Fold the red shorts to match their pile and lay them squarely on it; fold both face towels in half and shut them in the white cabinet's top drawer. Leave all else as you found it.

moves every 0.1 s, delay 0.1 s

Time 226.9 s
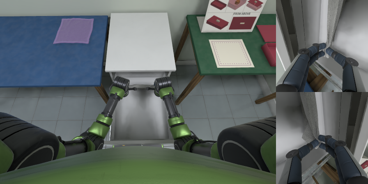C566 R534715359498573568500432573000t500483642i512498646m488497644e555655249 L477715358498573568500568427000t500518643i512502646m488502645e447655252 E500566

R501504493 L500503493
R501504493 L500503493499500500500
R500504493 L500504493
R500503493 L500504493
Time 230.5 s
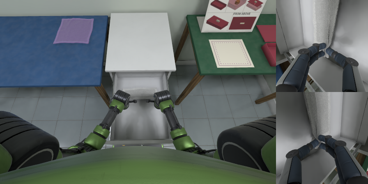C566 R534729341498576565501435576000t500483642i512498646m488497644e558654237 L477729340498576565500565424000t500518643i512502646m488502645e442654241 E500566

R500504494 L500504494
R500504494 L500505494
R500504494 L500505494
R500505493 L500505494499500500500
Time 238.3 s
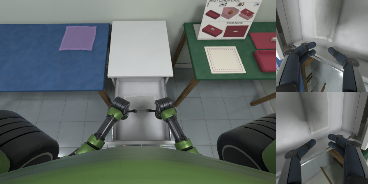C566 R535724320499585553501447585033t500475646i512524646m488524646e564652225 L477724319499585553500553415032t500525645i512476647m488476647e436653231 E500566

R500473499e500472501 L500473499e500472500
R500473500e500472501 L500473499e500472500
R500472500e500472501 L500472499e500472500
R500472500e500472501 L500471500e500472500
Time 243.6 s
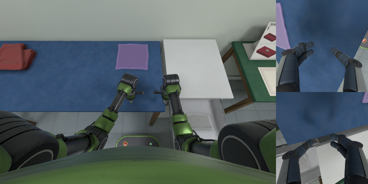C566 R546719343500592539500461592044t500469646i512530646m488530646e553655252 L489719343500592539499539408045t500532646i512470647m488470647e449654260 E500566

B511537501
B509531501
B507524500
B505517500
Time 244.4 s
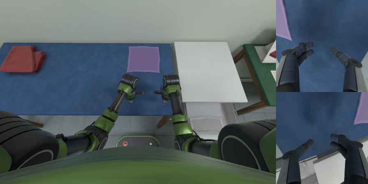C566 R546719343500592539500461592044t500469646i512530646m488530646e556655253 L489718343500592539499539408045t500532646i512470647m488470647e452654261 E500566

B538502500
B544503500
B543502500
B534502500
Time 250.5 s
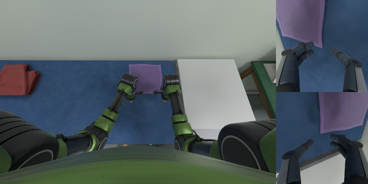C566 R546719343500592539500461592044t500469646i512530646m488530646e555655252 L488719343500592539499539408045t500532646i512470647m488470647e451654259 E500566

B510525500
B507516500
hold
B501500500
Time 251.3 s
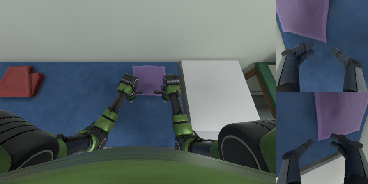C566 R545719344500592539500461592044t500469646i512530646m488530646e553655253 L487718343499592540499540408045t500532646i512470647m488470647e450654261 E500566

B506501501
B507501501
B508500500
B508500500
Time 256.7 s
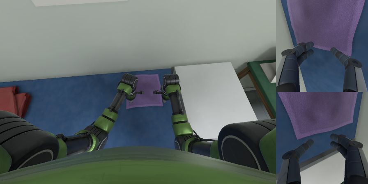C566 R546719343500592539500461592044t500469646i512530646m488530646e555655252 L488719343500592539499539408045t500532646i512470647m488470647e451654259 E500566

hold
hold
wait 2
R500502499 L500502499
R500507499e500508501 L500507499e500508501
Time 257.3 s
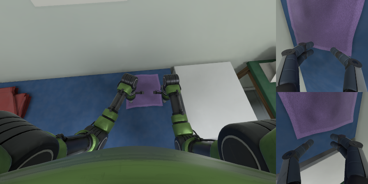C566 R546719343500592539500461592044t500469646i512530646m488530646e555655252 L488719343500592539499539408045t500532646i512470647m488470647e451654259 E500566

R500512499e500513501 L500512499e500513501
R500512499e500515501 L500512499e500515501
hold
hold
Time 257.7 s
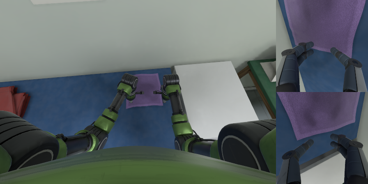C566 R546719343500592539500461592044t500469646i512530646m488530646e555655252 L489719343500592539499539408045t500532646i512470647m488470647e451654259 E500566

hold
hold
R498501502499500500500 L498501501499500500500
R498501505498499500500 L497501504498499500500
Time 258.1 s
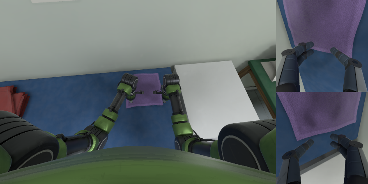C566 R546719343500592539500461592044t500469646i512530646m488530646e555655252 L488719343500592539499539408045t500532646i512470647m488470647e451654260 E500566

R496502508497499500500 L497502506497499500500
R496502510496498500500 L496502508496498500500
R495503512495498500500 L496504509494498500500
R495503513494498500500 L495504510494498500500
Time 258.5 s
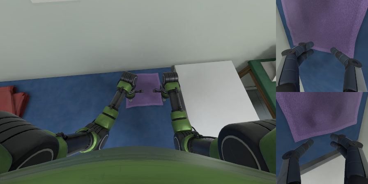C566 R545719346500593536499464593044t500469646i512530646m488530646e555654256 L487719345499593536500536407045t500532646i512470647m488470647e452653262 E500566

R495504514493498500500 L495505511493498500500
R495505515492498500500 L494505511493498500500
R494506516492498500500 L495505511492497500500
R494506515492498500500 L495506511492497499500
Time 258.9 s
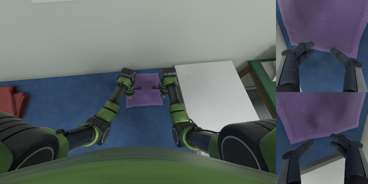C566 R543722351499596527497473596044t500469646i512530646m488530646e553652267 L486721349499596527503527404045t500532646i512470647m488470647e455651271 E500566

R495506515492497500500 L495506511491497499500
R495506514492497500500 L495507510491497500500
R496507514492497500500 L495507510492498500500
R496507512492498499500 L496507509492498500500
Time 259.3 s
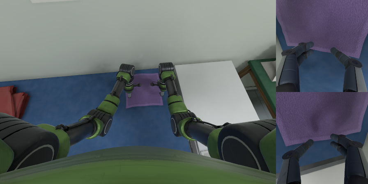C566 R541724356498598518494482598044t500469646i512530646m488530646e552649278 L484724352498598518506518402045t500532646i512470647m488470647e457648279 E500566

R496507511492499499500 L496507509493499499500
R496507510493499499500 L497507508493499499500
R497507509493499499500 L497508507493499499500
R498507508494499499500 L498507505494499499500
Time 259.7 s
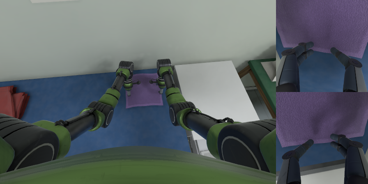C566 R540727359499600509492491599044t500469646i512530646m488530646e550644289 L483727355499600509507509401045t500532646i512470647m488470647e458644288 E500566

R498507507495499500500 L498507504495499499500
R498506505495500500500 L498506503495499500500
R499505504496500500500 L498505502496499500500
R499503502496500499500 L499503502497500500500
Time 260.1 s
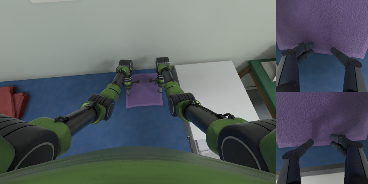C566 R540729361499600503492497600044t500469646i512530646m488530646e549639297 L483729356499600503509504400045t500532646i512470647m488470647e459640294 E500566

L499502501498500500500
R499500500
R500500499500500500500
R500499499
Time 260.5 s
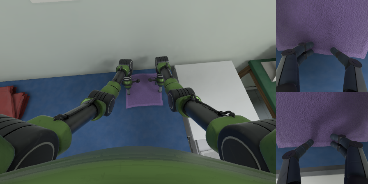C566 R539730361500600501491499600044t500469646i512530646m488530646e548637300 L482730356499600502509502400045t500532646i512470647m488470647e460639296 E500566

hold
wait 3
L501499499
R500499498
hold
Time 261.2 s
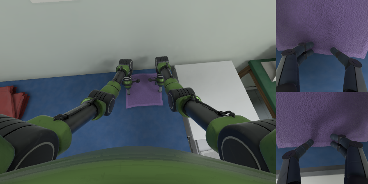C566 R540730362500600502491498600044t500469646i512530646m488530646e548637300 L483730356499600502509502400045t500532646i512470647m488470647e460638297 E500566

hold
hold
L500500499
R500501499 L500501499
R500502499 L499502499
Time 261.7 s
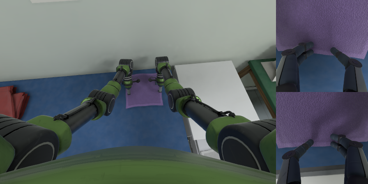C566 R540730361500600502491498600044t500469646i512530646m488530646e548638300 L483730356499600502509502400045t500532646i512470647m488470647e460638297 E500566

R500502499 L499502499
R500502499 L499503499
R500502499 L500503499
R500503499 L500503499
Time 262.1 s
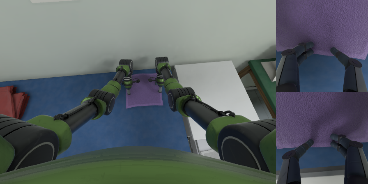C566 R540731361500600502491498600044t500469646i512530646m488530646e548637301 L483731357499600502509502400045t500532646i512470647m488470647e460638298 E500566

R500503499 L500503499
R500503499 L500503498
R500503499 L500503498
L500503499
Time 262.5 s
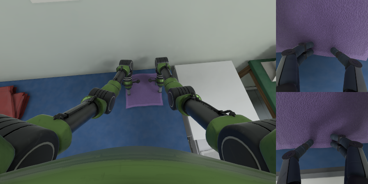C566 R540732362500600501491499600044t500468646i512530646m488530646e548636302 L483732357499600502509502400045t500532645i512470647m488470647e460637299 E500566

hold
hold
hold
Ri500501501m500501501
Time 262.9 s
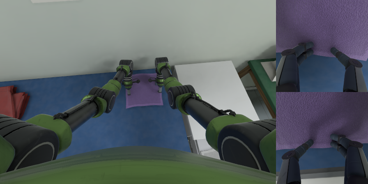C566 R540732362500600501491499600044t500468646i512530646m488530646e548635303 L483732357499600501509501400045t500532645i512470647m488470646e461637300 E500566

Li500499500m500499500
Rt500504500i500497501m500497501 Lt500496500i500504500m500504500
Rt500505500i500495500m500495500 Lt500495500i500505500
Ri500495500m500495500 L500502498
Rt500505500i500494500m500494500 Lt500501500i500505500m500505500
Rt500505500i500494500m500494500 Lt500501500i500505500
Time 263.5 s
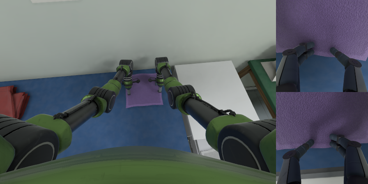C566 R540732362500600502491498600039t500471646i512527647m488527647e548636303 L483732357499600502509502400040t500530645i512473647m488473646e460637300 E500566

R500501497t500506500i500494500m500494500 Li500505500m500505500
Ri500494500m500494500 Li500505500m500505500
Rt500506499i500493499m500493499 Li500506500m500505500
Rt500506499i500493499m500493499 Lm500505500
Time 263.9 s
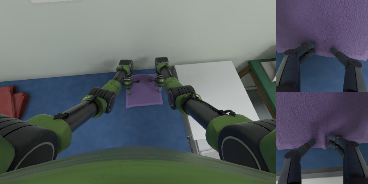C566 R540732362500600502491498600030t500475646i512522647m488522647e548636302 L483732357499600502509502400038t500531645i512476647m488476647e460637299 E500566

Ri500493499m500493499 Li500506500m500505500
R500502498t500505500i500494500 Li500506499m500505500
Rt500504500i500495500m500495500 Li500507499m500506499
Rt500504500i500495500m500495500 L500502497
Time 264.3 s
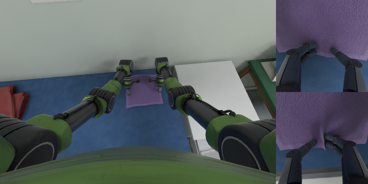C566 R540732362500600502491498600021t500479645i512517647m488517647e548636302 L483732357499600502509502400034t500531645i512480647m488479647e460637299 E500566

Rt500505500i500494500m500495500 Li500506500m500506500
Rt500505500i500494500m500495500 Li500505500
Rt500505500i500493500m500494500 Li500505500m500505500
Rt500505500i500493499m500494500 Li500506500m500506500
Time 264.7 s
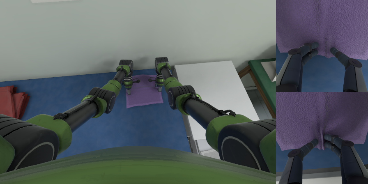C566 R540732362500600502491498600013t500483646i512514648m488513647e548636302 L483732357499600502509502400031t500531645i512484647m488483647e460637299 E500566

R501501497t500506500i500492499m500494500 Li500506499
Rt500506500i500498499m500493500 Li500506499m500506499
R501502497t500506499m500493499 Li500507499m500507499
Rt500507499m500492499
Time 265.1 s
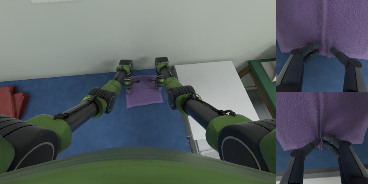C566 R540732362500600502491498600006t500487646i512510647m488509648e548636302 L483732357499600502509502400027t500531645i512487647m488487647e461637299 E500566

Rt500506497i500495498m500493497 Li500505500m500506500
Rt500516492i500486494m500485493 Li500505500m500505500
Rt500526485i500478490m500477488 Li500505500m500505500
R500501497t500528483i500476488m500475486 Li500506499m500506499
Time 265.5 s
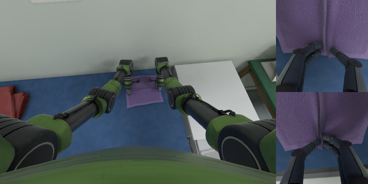C566 R540732362500600502491498600001t500490645i512508646m488508647e548636302 L483732357499600502509502400022t500531645i512492647m488492647e461637299 E500566

Li500506499m500506499
R500501497 Li500506499m500506499
R501502497 Lt500499500i500501500m500501500
Lt500488497i500508496m500508496
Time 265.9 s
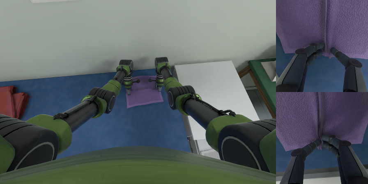C566 R539732362500600502491498600000t500490645i512507646m488507647e548636302 L483732357499600502509502400017t500531645i512497647m488497647e460637299 E500566

Lt500476492i500516491m500516491
Lt500470488i500521487m500521487
Lt500476490i500518490m500518490
hold
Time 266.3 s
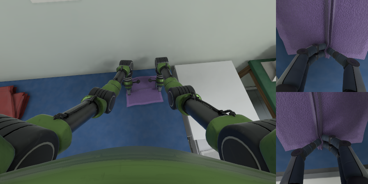C566 R540732362500600502491498600000t500490645i512507646m488507647e548636302 L483733357499600502509502400001t500521642i512503643m488503643e461637299 E500566

L499501499t500479491m500516491
L499502499t500478491m500516491
hold
hold
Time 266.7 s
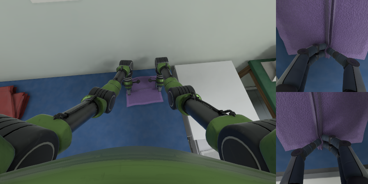C566 R540732362500600502491498600000t500490645i512507646m488507647e548636302 L483733357499600502509502400000t500521643i512503644m488504643e461637299 E500566

hold
hold
hold
hold
R500502497
L499502499
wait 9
R501501497500500500500 L499500499502500500500
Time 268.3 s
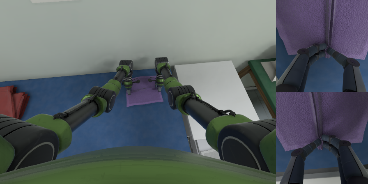C566 R539732362500600502491498600000t500490645i512507646m488507647e548636303 L483733357499600501509501400000t500521643i512503644m488504643e461636300 E500566

R501500497502500501500 L499499499503500500500
R501499497503500501500 L500497498504500500500
R501497496504500501500 L500496498505500500500
R500495497505500501500 L500494497506500500500i500517491
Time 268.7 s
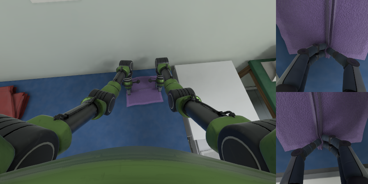C566 R540732362499600505491495600000t500490645i512507646m488507647e549638298 L483732357499600505509505401000t500521643i512503644m488504644e460639296 E500566

R500493497506500501500 L499492498507500500500m500516490
R500491497507500501500 L499490497507500501500i500517490
R500489497508500500500 L499488497508500501500t500477490m500517490
R500488497508500500500 L500487497508500501500
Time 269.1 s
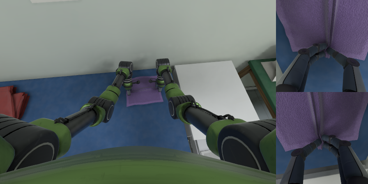C566 R540730361498599511492489599000t500490644i512507646m488507647e549642293 L483730356499599511509511401000t500521643i512504644m488504644e458643290 E500566

R500487497509500501500 L500485498509500501500
R501484497509500501500 L500483497510500501500
R501482497510500501500 L500481497510501501500
R501478497511500501500 L500478496511501501500
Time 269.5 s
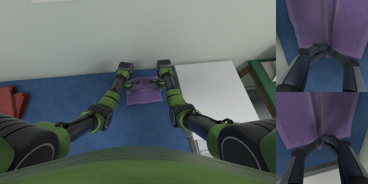C566 R540725361498598520492480598000t500490644i512507646m488507647e551646284 L483725356498598521509521403000t500521643i512504644m488504644e457647282 E500566

R500476496511500501500 L500476496511501501500
R500474496512500501500 L499474495512500501500
R500473496512500501500 L500473495512500501500
R501472495512500501500 L500473495512500501500i500518489
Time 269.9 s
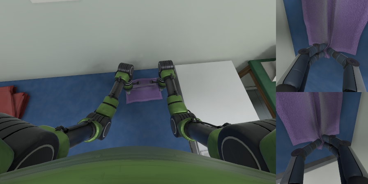C566 R540717361496594534492466594000t500491644i512508646m488507647e552651272 L483716355497594535508535407000t500521643i512503645m488504644e454651271 E500566

R501472495512500501500 L500473495512500501500t500477490
R501473494511501501500 L499474495511501501500m500518489
R500475494510502500500 L499475494510502501500
R500476492509502500500 L499476493509503501500
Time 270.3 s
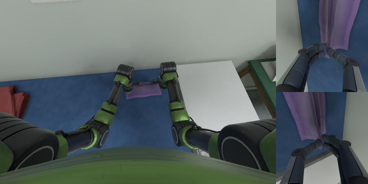C566 R540709360496590544493456589000t500491644i512508646m488507647e553653266 L483709355496589545507545411000t500520643i512503645m488503644e453652266 E500566

R499477489508503500500 L499477493508503500500
R498478486507503501500 L497478492507503500500
R498479484507503501500 L496479491507503501500t500477490
R497481483506503500500 L496480490507503501500
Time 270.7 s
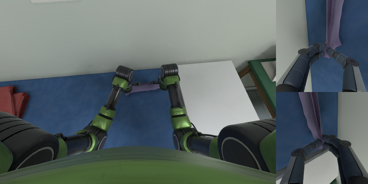C566 R540702357497585552496448585000t500491644i512508646m488508647e554654258 L482701353498585553504553415000t500520643i512503645m488503645e451654260 E500566

R497482482506503500500 L496481490506503501500
R497483481506503500500 L496483490506502500500
R497484482505502500500 L496484491505502500500
R497485483505502500500 L496486491505502500500
